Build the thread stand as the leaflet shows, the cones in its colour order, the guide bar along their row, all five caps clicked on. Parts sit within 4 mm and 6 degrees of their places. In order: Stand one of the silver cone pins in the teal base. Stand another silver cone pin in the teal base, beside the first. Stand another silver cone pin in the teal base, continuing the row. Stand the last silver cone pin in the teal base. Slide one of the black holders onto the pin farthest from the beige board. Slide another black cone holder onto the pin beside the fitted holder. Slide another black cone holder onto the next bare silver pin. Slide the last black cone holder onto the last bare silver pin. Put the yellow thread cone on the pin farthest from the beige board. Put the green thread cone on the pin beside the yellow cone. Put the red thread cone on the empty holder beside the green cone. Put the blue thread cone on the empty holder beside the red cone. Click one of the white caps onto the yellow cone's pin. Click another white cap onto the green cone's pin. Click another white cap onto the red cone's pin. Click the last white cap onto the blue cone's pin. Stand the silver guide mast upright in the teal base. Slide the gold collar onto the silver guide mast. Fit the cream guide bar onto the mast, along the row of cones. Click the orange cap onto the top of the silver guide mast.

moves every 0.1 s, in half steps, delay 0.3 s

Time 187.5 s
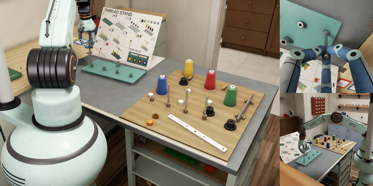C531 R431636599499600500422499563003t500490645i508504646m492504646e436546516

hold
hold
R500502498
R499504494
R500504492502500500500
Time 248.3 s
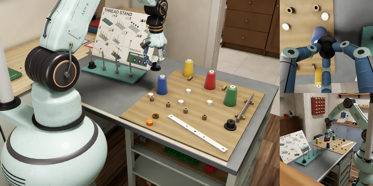C531 R516632535501600500464500593024t500481646i519510646m484509646e475516480

R403486580
R405488578
R405492578502500500500
R403494580
R403494580
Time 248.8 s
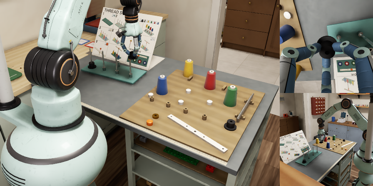C531 R489627557501600499464501593024t500481646i519510646m484509646e463517489

R405496578
R405500578
R414512570
R428524559
R459540533
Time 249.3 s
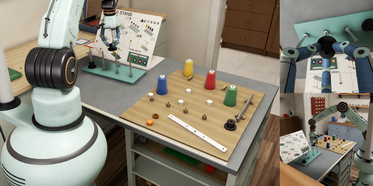C531 R463626578501600499464501593024t500481646i519510646m484509646e452524500

R487552511
R502534500
hold
R500500498
hold
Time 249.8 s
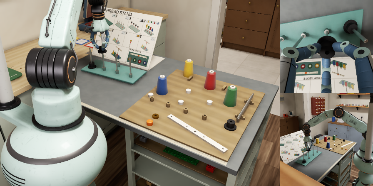C531 R450635588501600499464501593024t500481646i519510646m484509646e445536510

hold
R502502500
R500506500
R500506500
R500506500i483491492
R500506500
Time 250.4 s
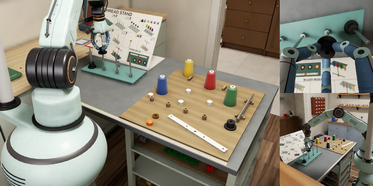C531 R450636588500600500464500593024t500481646i519510646m484509646e445536510

R500506500
R500506500
R500506500
R500508500
R500508500
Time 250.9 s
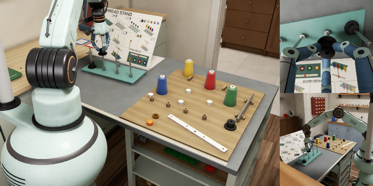C531 R450637588500600500464500593024t500481646i519511646m484509646e445537511

hold
hold
hold
R500520500
R500540500i483490491m517493492
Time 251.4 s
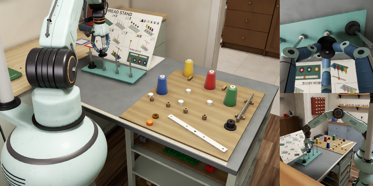C531 R450639588500600500464500593024t500481646i519511646m484509646e445538511

R500556500
R500562498
R500554498
R500540500
R500522500
